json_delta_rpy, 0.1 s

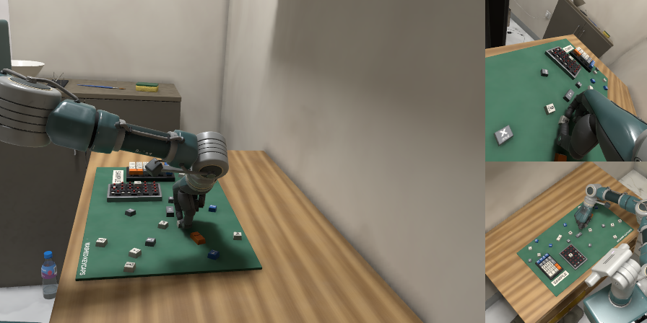R 586 -185 11, -1 -1 -100, -32 95 0, 4, tips 18 33 106, 18 60 108, 6 44 72, -10 40 64, -21 39 57. Base. Camera 634 -1065 463, 8 95 -32, 99 -5 9

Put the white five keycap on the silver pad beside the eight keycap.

{"arm": {"position": {"x": -3.3, "y": 3.3, "z": 5.6}, "grip": 0.00, "middle": {"middle_x": 0.0, "middle_y": 0.1, "middle_z": -1.2}, "ring": {"ring_x": 0.0, "ring_y": 0.0, "ring_z": -1.3}, "little": {"little_x": 0.7, "little_y": 1.1, "little_z": -1.3}}}
